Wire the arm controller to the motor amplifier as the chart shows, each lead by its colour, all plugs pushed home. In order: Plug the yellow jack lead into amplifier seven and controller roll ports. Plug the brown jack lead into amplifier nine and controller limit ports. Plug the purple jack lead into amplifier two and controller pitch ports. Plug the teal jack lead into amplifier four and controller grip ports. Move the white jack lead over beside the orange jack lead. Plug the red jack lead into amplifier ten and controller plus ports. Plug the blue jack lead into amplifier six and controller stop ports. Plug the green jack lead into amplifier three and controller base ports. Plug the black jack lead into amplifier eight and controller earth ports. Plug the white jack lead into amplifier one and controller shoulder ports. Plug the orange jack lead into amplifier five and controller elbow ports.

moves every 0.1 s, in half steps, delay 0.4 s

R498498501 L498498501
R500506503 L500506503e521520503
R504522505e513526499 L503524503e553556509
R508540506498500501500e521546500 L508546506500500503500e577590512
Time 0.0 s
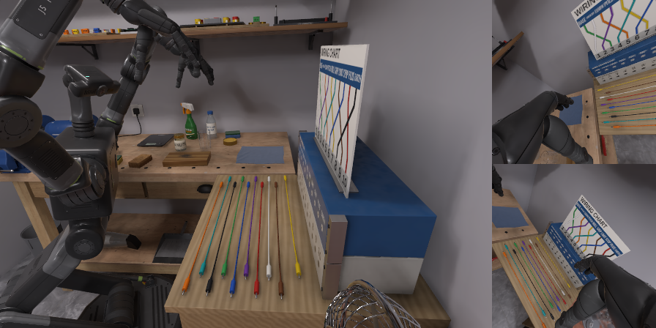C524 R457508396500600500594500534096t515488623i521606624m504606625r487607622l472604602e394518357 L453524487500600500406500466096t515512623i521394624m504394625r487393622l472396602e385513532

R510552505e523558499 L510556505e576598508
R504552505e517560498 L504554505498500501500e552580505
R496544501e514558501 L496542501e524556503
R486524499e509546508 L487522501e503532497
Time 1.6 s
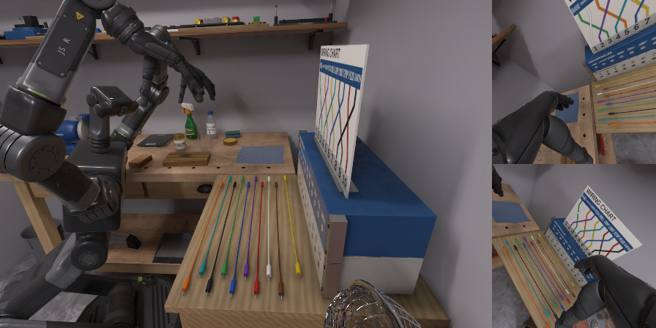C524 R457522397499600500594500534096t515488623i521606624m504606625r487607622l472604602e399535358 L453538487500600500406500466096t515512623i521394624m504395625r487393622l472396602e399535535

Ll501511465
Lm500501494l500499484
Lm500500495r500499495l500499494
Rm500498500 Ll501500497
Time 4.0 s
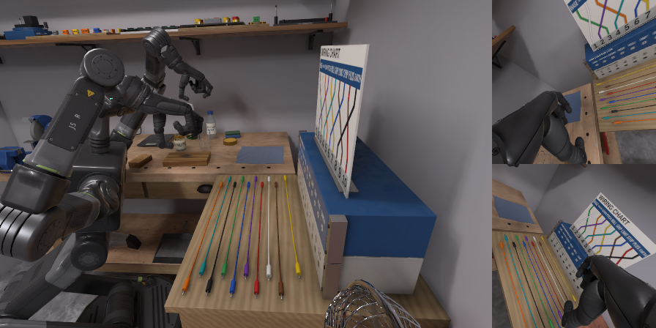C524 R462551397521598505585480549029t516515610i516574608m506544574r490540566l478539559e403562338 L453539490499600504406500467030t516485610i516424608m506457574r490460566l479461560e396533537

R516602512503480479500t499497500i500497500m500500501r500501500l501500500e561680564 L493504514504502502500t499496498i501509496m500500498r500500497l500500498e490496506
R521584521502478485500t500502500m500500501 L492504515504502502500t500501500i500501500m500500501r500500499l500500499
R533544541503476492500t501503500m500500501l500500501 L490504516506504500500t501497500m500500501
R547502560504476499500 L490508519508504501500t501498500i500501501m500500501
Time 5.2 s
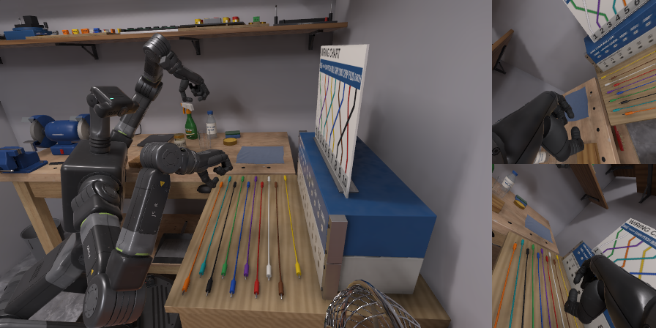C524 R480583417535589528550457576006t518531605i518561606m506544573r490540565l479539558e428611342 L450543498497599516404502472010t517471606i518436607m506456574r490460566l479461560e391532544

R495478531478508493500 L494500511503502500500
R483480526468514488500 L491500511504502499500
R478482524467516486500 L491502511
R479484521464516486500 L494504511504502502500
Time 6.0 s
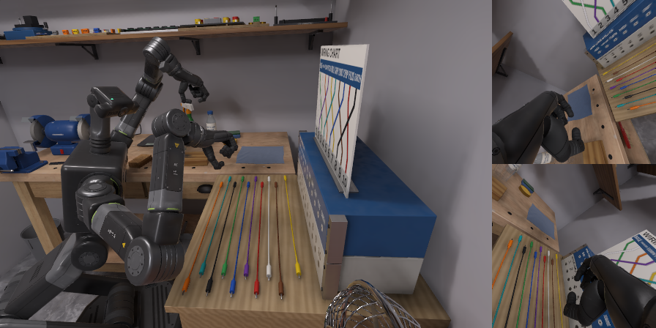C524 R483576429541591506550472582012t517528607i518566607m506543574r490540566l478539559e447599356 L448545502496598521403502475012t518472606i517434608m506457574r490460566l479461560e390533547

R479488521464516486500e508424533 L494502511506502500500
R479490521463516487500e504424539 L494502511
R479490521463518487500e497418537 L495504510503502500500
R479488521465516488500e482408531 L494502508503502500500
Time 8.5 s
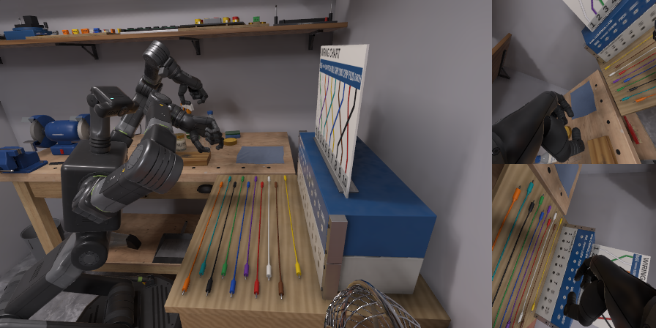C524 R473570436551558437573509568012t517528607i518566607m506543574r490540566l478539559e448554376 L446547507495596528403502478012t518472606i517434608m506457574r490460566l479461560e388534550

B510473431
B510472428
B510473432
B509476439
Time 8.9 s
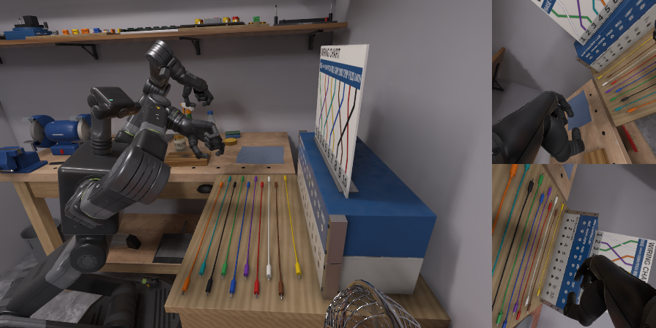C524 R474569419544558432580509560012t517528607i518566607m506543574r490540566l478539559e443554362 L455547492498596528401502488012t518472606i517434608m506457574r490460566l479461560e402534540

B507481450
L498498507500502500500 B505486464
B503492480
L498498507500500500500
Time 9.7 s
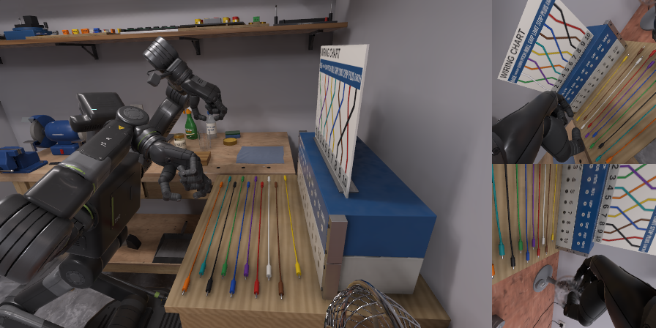C524 R467570365521558422594509532012t517528607i518566607m506543574r490540566l478539559e419554321 L472547440507596528402501521012t518472606i517434608m506457574r490460566l479461560e437534504

hold
hold
hold
R505504503 L505508512503500500500
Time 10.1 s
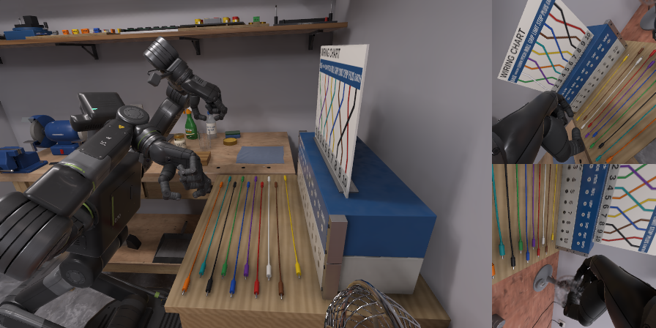C524 R467569365521558421594509532012t517528607i518566607m506543574r490540566l478539559e419554321 L472547441507596528402501520012t518472606i517434608m506457574r490460566l479461560e437534503

R515512505500502500500e501494504 L516520521507500499500
R531524508500506500500e499486511 L536542538511500498500e506512529
R543532510499508498500e500478518 L549558553519500497500e503514540
R552542511500508497500e507478523 L556570565521502497500e508524543
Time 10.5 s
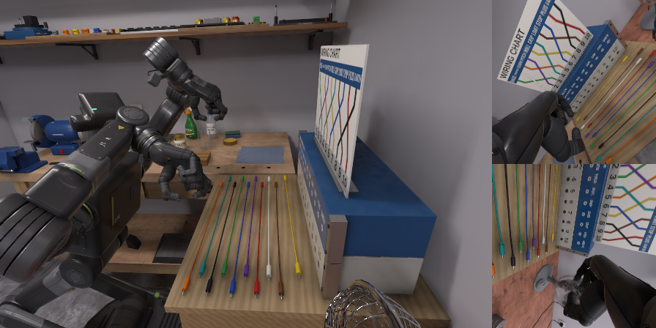C524 R467570365521558421594509532012t517528607i518566607m506543574r490540566l478539559e419554321 L472547441507596528402501520012t518472606i517434608m506457574r490460566l479461560e437534503

R555544511500510497500e517486525 L558572566523502496500e518532542
R555544511500510497500e531500526 L561574567523502496500e521536540
R556544510502508499500e541512526 L562574565523500496500e520536535
R555546508502508499500e541516526 L562574565523500496500
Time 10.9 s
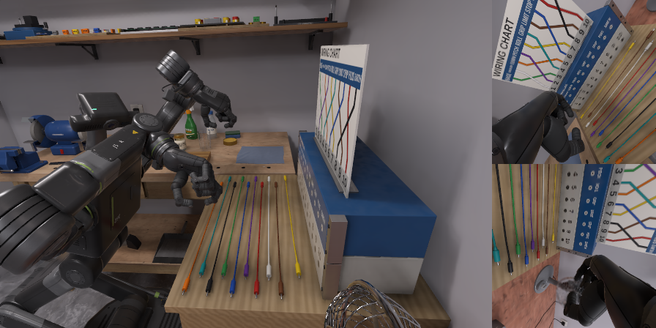C524 R474575366518558420596509528012t517528607i518566607m506543574r490540566l478539559e419552323 L480556449508592537402500520012t518472606i517434608m506457574r490460566l479461560e438536508

R555546508500508497500 L559574565523500496500
R553544509500508497500 L556576565524502497500
R553542509500508497500 L558572564521502497500
R550540509500508497500 L555570561521502497500
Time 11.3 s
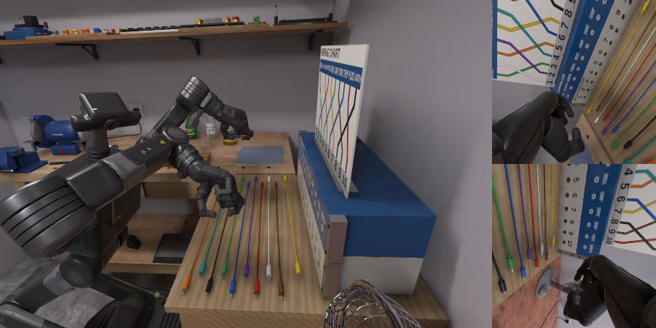C524 R485585368513558420597508521012t517528607i518566607m506543574r490540566l478539559e425551329 L492571463510585551402499521012t518472606i517434608m506457574r490460566l479461560e441543517

R549540508500508497500 L554568559521500497500e513532518
R546538507500508497500 L551564556521500497500e512528514
R545538506500508500500 L550562555520500496500e512530514
R543534507500506500500 L547560552519502497500e515534511
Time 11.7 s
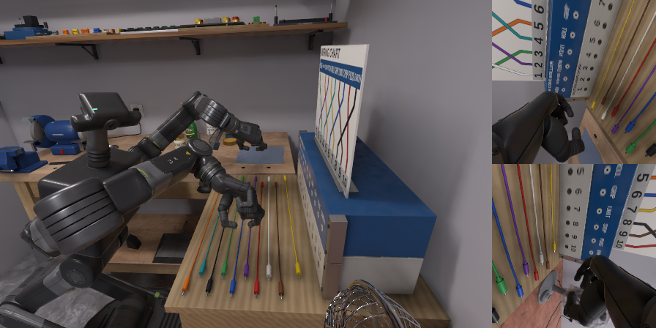C524 R496594370508558419599507515012t517528607i518566607m506543574r490540566l478539559e433555334 L504586476512576564402497522012t518472606i517434608m506457574r490460566l479461560e445551523

R541532507500506497500 L545556548516502497500e516540512
R531524505500504497500 L534540536513502497500e514534509
R520516504 L521528524509500498500
R508506501 L508510512506500498500
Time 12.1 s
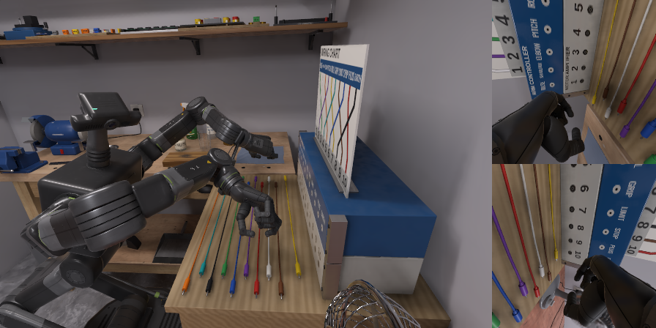C524 R506602371504558419599506509012t517528607i518566607m506543574r490540566l478539559e440559340 L515599488513566574402495521012t518472606i517434608m506457574r490460566l479461560e447557526

hold
R497498497500502500500
hold
L499498498
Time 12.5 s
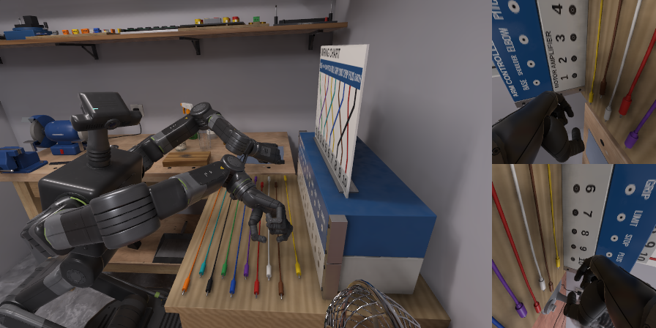C524 R512607373502558419600506507012t517528607i518566607m506543574r490540566l478539559e444562345 L522607495514559579402495521012t518472606i517434608m506457574r490460566l479461560e450563528

hold
hold
R499498498 L499498496
hold
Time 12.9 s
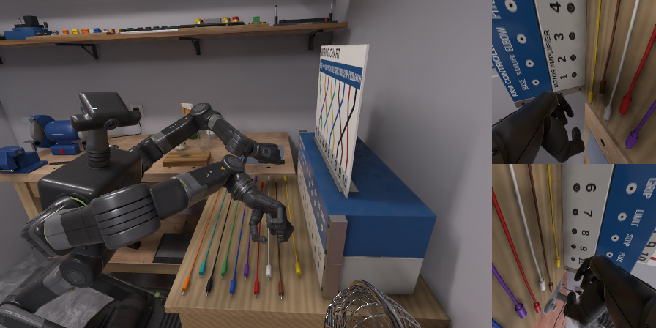C524 R512607372501558419600506506012t517528607i518566607m506543574r490540566l478539559e444563345 L522607495515559580402495522012t518472606i517434608m506457574r490460566l479461560e450563528

hold
R497498497
hold
hold
R507506499500494497500 L506504498500504500500
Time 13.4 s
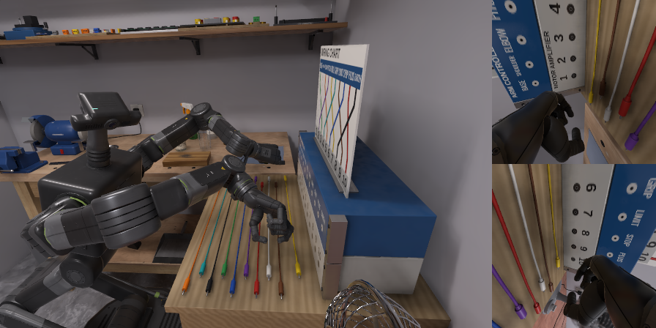C524 R512607372501558419600506506012t517528607i518566607m506543574r490540566l478539559e444563345 L522607495515559580402495522012t518472606i517434608m506457574r490460566l479461560e450563528

R519516497500488497500 L517516496499508498500
R533530495502480496500 L530530495497512497500
R544538493502474496500 L540538494499516496500
R550544491500470494500e497528476 L546544495499520496500
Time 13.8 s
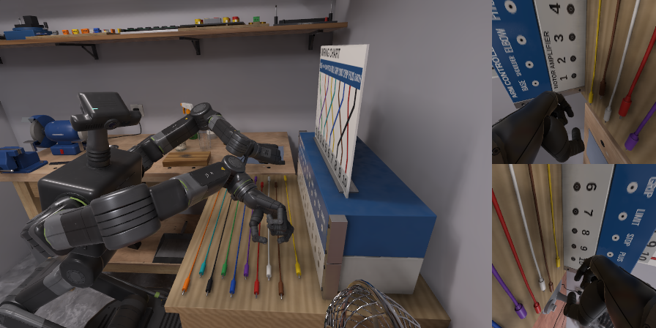C524 R512607372502558419600506506012t517528607i518566607m506543574r490540566l478539559e444563345 L522607494515559580403495522012t518472606i517434608m506457574r490460566l479461560e450563528

R549546489500470494500e500530479 L544544493498520494500
R539540493502474496500e499526480 L536540495498516494500
R527536495502482496500 L524536497499512496500
R514530498500490497500 L511530498
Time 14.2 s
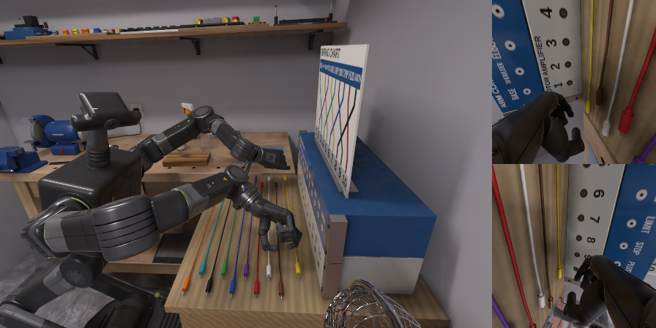C524 R520614371515559420598503520012t517528607i518566607m506543574r490540566l478539559e445567342 L529614493523559577405497530012t518472606i517434608m506457574r490460566l479461560e452567528

R503528497 L502526499
R497520500 L499520498
R497514500 L499514498e505502493
hold
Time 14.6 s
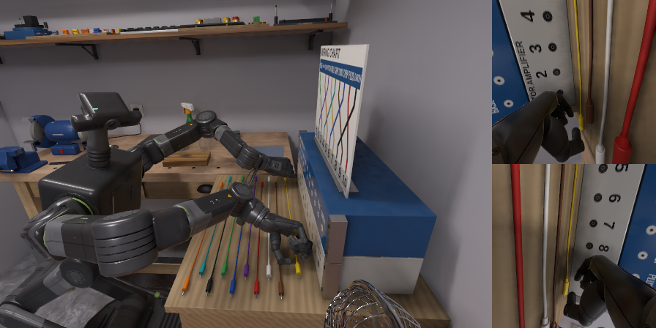C524 R528622370528558424594500535012t517528607i518566607m506543574r490540566l478539559e444571338 L536622493532559574408500540012t518472606i517434608m506457574r490460566l479461560e453572529

Rt501500500
hold
hold
Rt501505500i500496501 Lt501495500i501505500
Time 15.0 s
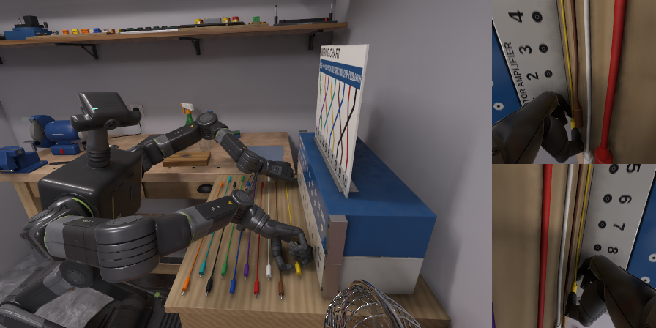C524 R528626370529558424593500536012t516528606i518566607m506543574r490540566l478539559e445574338 L537626492533559574408500540012t517472606i517434608m506457574r490460566l479461560e454574528

R500504500
Ri500495500
Ri501495500 Li501505500
Ri501495500 L496504501i501505500
Rt501501500i501495500 Lt500499501i500505500
Rt501502500i501494500 Lt500498500i500506499
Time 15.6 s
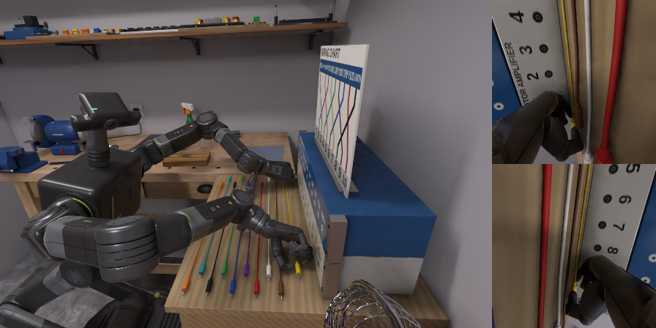C524 R529626370529558424593500536008t516531606i518564608m506543574r490540566l478539559e445574338 L537626492533559574409501540008t517469606i518436608m506457574r490460566l479461560e454574528

Rt501503500 Lt501497500
R495506497i501494499 Lt501497500i501506499
Rt501502498i501495497 Lt501498499i501504498
Rt502510494i503488493m500500498r500500497l501500498 Lt502490494i503511493m500500497r500500497l500499498
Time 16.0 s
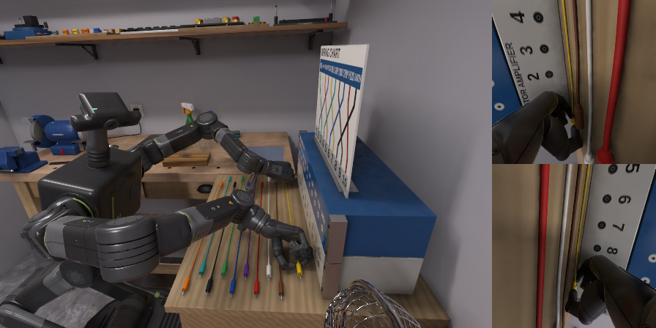C524 R529626371530558424593499536005t517533606i518562608m506543574r490540566l478539559e445574338 L537626492533559574409501540004t517467606i518439608m506457574r490460566l479461560e454574528

Rt503517489i504482488m500500497 Lt503483489i504518488l501500497
Rt502518489i503482489m500500497r500500497l501501497 Lt503481488i503518489m500500497r500500497l501500497
Rt503519488i503481489m500500497r500500497 Li503519489m500500497r500500497l501499497
Rm500500497r500500497l501500498 Lm500500497r500500497l501500497
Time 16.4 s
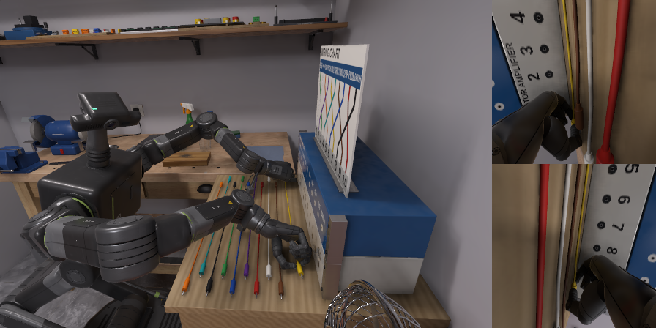C524 R529626371530558424593499536002t517535606i518560608m506543574r490540566l478539559e445574338 L537626492533559574409501540002t517465607i518441608m506457574r490460566l479461560e454574528

Rm500500497r500500497l500500498 Lm500500497r500500497l500500498
Rm500500497r500500497l500500498 Lt504480487m500500497r500500497l500500498
R497506497
Rt504519487m500500497r500501497l500501498 Lm500500497r499499497l500499498
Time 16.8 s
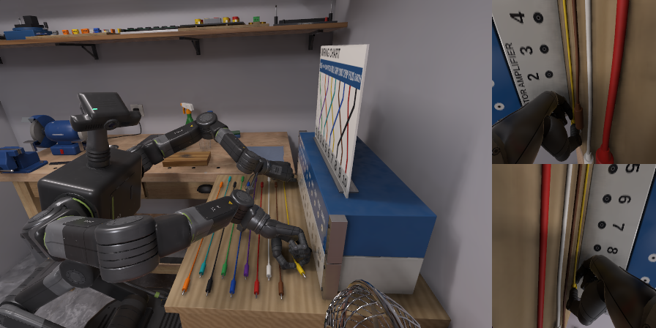C524 R529626370529558424593500536000t517536606i519558607m506543570r490540563l479540556e445575338 L537626492533559574409501540000t517464606i519442607m506457570r490460563l479461556e454574528

hold
hold
R495498497t504518488i504483489m500501498r500501499l500501498 L495498504t504482487i504517489m500499498r500499499l500499499
R492488499i503484490 L491488502t503483488i503517490
R484468503t503516489i503484491 L482466500t503483489i503516491r500499499l500499499
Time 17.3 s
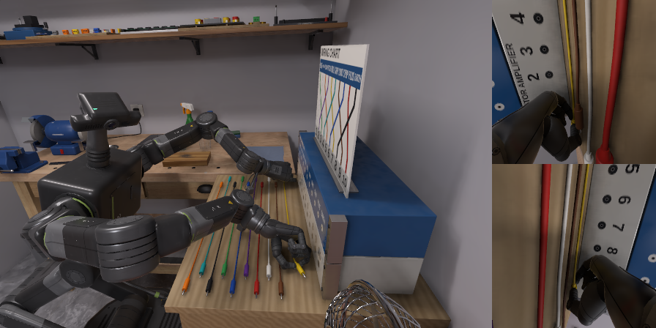C524 R529626371529558424593500536000t517536606i518558607m506543566r490541558l478541553e445574338 L537626492533559574409501540000t517464607i518442608m506457565r490459558l479460553e454574528

R474444507498500501500t503515490i503486492m500501499r499501499e487468498 L473444497501500502500t502485490i503514492m500499499r500499499
R461424510498500504500t502510493i501490495m500501499e483454499 L461424494502500506500t502490493i501510495m500499499l500499499
R452412515496500511500t501507495i500494497m500501499r500501499e479448503 L454414493505500509500t501493495i501506497r500499499e490474501
R449408518496498514500i501494497r500501499e477448504 L447408491506502513500t501492495e477452501
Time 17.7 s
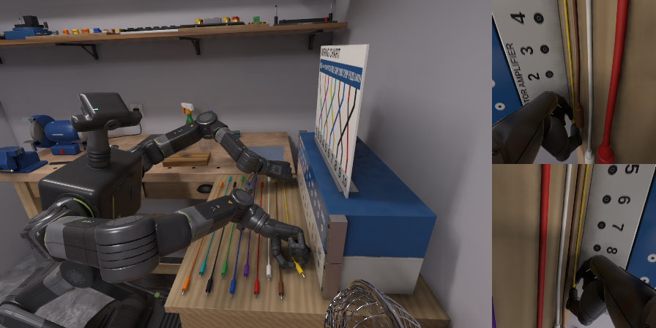C524 R528625371529558424593500536000t518536606i519558607m506544563r490542557l478542551e445574338 L536625492532559574408500540000t518464606i519442608m506456563r490459557l478459551e454574528

R446414520495494515500e477452504 L444416488507506515500e473446500
R447426522493486514500t501509495i501492497 L445424482508516512500t501490494i501508496
R449440523494478511500t501508495i501494497 L445442473508526512500t501489493i501509495
R452458524494470511500t501507496i501495498 L448458471508532509500t501493496i500505498
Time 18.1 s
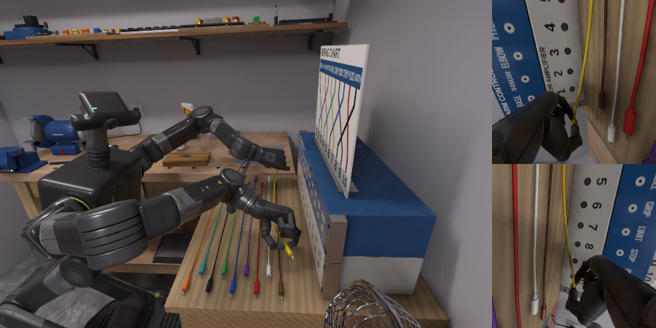C524 R520610373527558423593505536002t518535606i518557607m506545562r490543556l478542551e441566337 L528610491530559575409496541001t518465606i519443608m506455562r490458556l478458551e450567530

R454462527494466508500 L451464468507538508500t501492495i501506497
R456468525494464508500t501508496i501494497 L453466467507540508500
R456466528495464507500 L453466467507540508500
R456468525494464508500e470488478 L453468467507540508500t501493496i501505498
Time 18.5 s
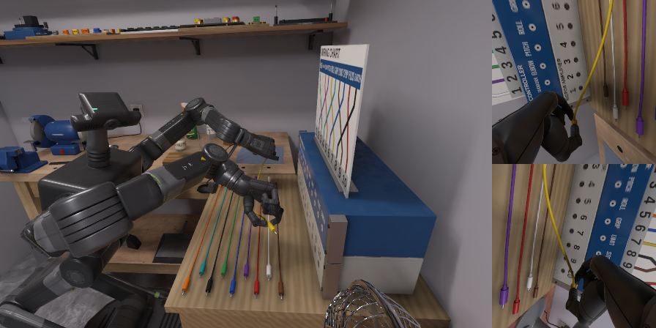C524 R510596377531557424587515546002t518535606i518557608m506545562r490543556l478542551e436558336 L518596487535557574416485552001t517465606i518443608m506455562r490457555l478458550e444559532

R460470527494462508500t501507496i501495498 L457470466505540506500
R474478528497460508500i501494497 L469472461505536506500t501492495i501506497e485490507
R492488528498462507500 L483478456504532505500t501490494i501507496
R512500529497460505500t501509495i501493497m500500501 L501482449504530505500t501493496i501505498
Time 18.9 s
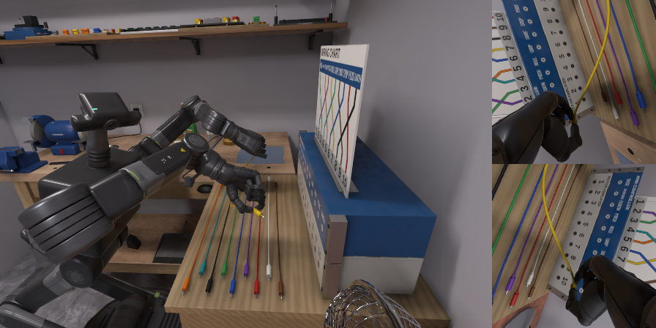C524 R502590383546556431572521566002t518535606i518557608m506545562r490543556l478542551e430555331 L509590480552556565434479572001t517465606i518443608m506455562r490457555l478458550e439557537

R526508530497460503500t501508495i501494497 L512486447503526503500
R532512533497458503500t501509495i501493497 L518490445504524502500
R533514532497458503500t502511494i502491496e517522501 L517490443503524500500
R533512532498458501500t502513493i502490495e517522501 L517490443503526500500t502492496i501507498
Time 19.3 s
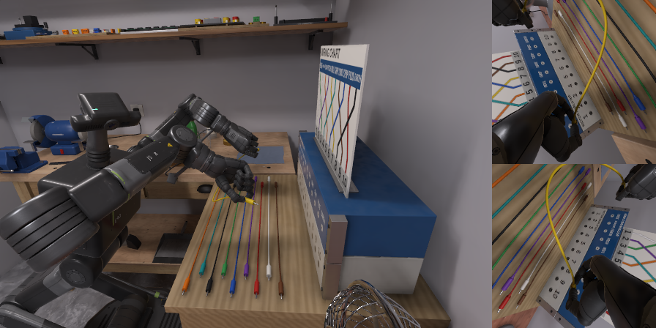C524 R499586389560557444551527582002t518535606i518557608m506545562r490543556l478542551e426555327 L505585471564556552454474585001t517465606i518443608m506455562r490457555l478458550e436555539

R535514534498458501500t502514491i502488493 L518488445503526500500t501491495i501507497
R538524531500464503500t502515491i502487492 L519490449503524500500t501489494i501509496
R541540526498470501500 L520496453501520502500t501490495i501508496
R547562517498482501500t502517490i502485491 L523500462500516500500t502489494i502509495
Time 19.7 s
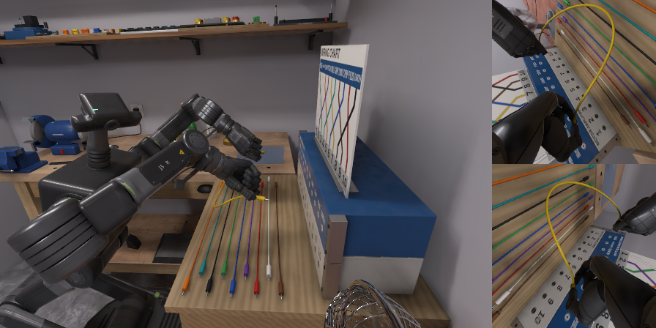C524 R506589396573557462525530592002t518535606i519557608m506545563r490543556l478542551e429560326 L509583460571556542469471591001t517465606i519443608m506455562r490457555l478458550e440555534

R550580515500490500500t502515491i501487492e534540518 L523502469500514500500t501492496i501507497
R552586511500496500500t502511494i500491495m500500499 L522502476500510500500e513502481
R551580506t502509495i500492496 L517502483500506500500
R547564502t502511494i501491495 L509498489499504498500i501507496
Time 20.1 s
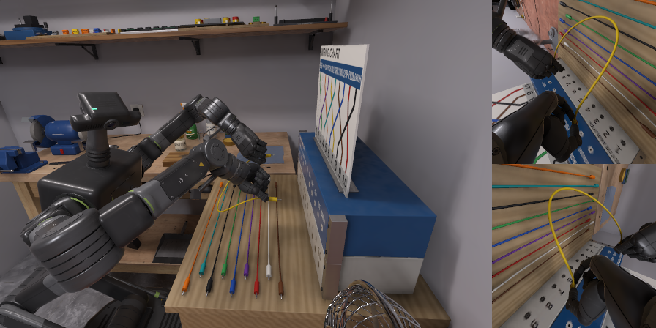C524 R514595403579558479503531595001t518535606i520557608m506545563r490543556l478542551e434565327 L513582449577556531484469594001t517465606i518443609m506455562r490457555l478458550e445555528

R540546500t502512493i501489494 L503498495
R528526499t502511494i501490495
R517516498t501508496i500493497
R507504499
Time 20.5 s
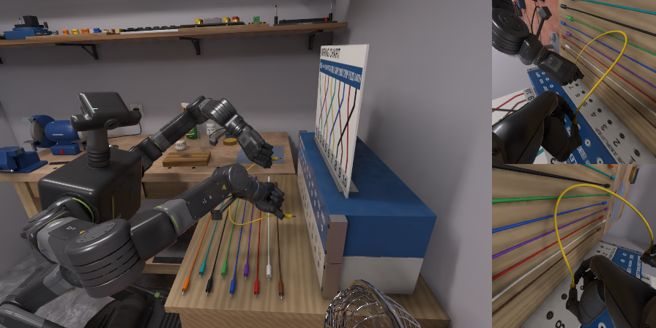C524 R525612405579558481500531595001t518535606i519557608m506545562r490543556l478542551e440573331 L518583444578556527490469595001t517465606i518443609m506455562r490457555l478458550e448555524

hold
hold
R498498501
hold
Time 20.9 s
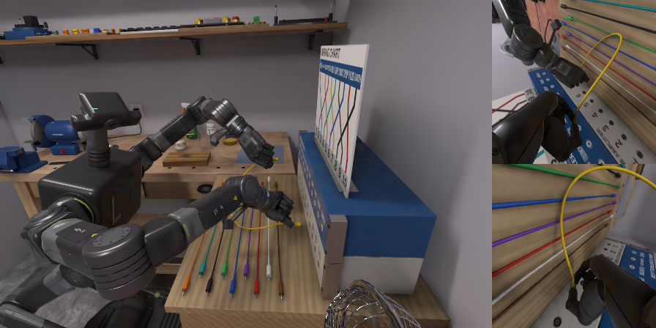C524 R531617405579558481500531595001t518535606i519557608m506545562r490543556l478542551e443577333 L518583444579556526490469595001t517465606i518443609m506455562r490457555l478458550e448556524

hold
hold
L497498503
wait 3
R506498495
R513496494
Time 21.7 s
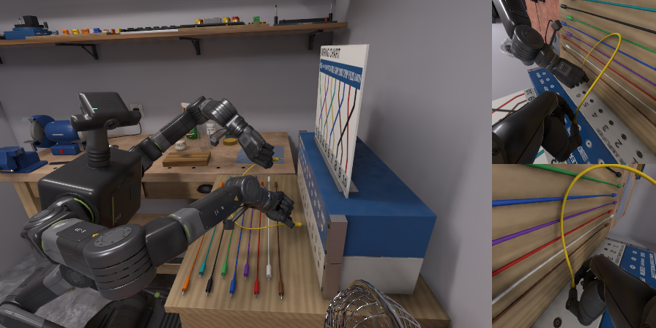C524 R531618405579558481500531595001t518535606i518557608m506545562r490543556l478542551e443578334 L518583444579556526490470595001t517465606i518443609m506455562r490457555l478458550e448556524

R516498494i501494498
R511496498
R507496499t501507496
R507496499t501508496i501494497
R507498499t501509495i502492496
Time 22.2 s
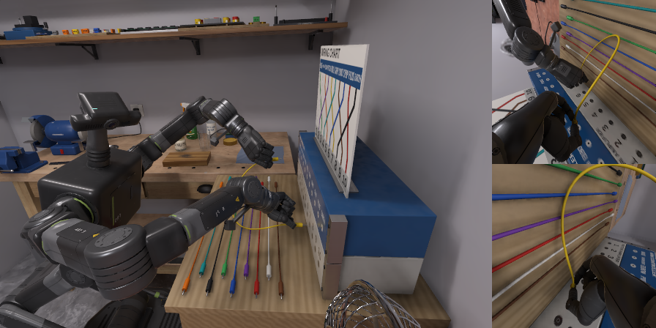C524 R532618404579558481500531595001t518535606i518557608m506545562r490543556l478542551e444578334 L518583444579556526490470595001t517465606i518443609m506455562r490457555l478458550e448556524

Rt501510495i502491495
Rt500511494i502490494
Rt500512494i501488493
Rt500513493i502487492
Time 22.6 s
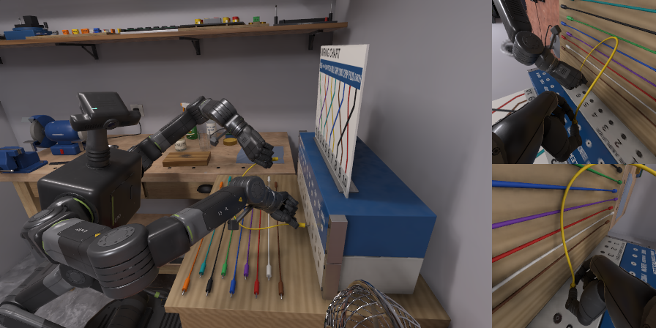C524 R534617404579558481500531595001t518535606i518557609m506545562r490543556l478542551e444579335 L518582444579556526490470595001t517465606i518443609m506455562r490457555l478458550e448556524

R496498501
R489498502
R484498503t501511494i501488493
R489498502t500507497i499492495
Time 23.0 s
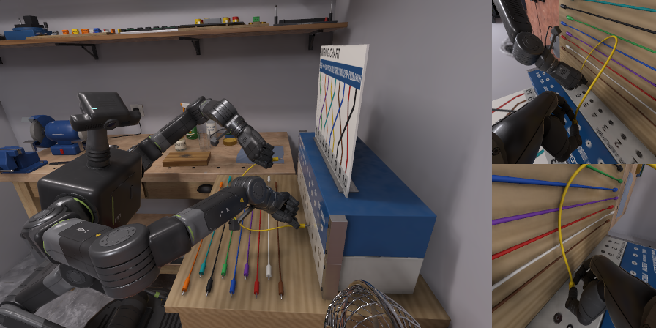C524 R535617404579558481500531595000t519536605i518557608m506545562r490543556l478542551e445579335 L518583444579556526490470595001t517465606i518443609m506455562r490457555l478458550e448556524

R497500503t501505498i500494496
R507500502
R511500501
R510498499
